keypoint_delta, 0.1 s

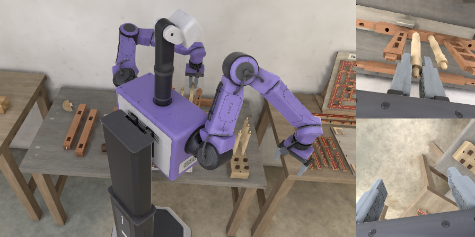R 495 885 688, 0 100 0, -68 0 73, 94. L 145 947 1244, 1 100 -1, -100 1 3, 17. Base. Camera 1276, 5 69 72, 100 -7 0

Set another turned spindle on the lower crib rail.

R501500500 L492516510514500501480501502 B500500500
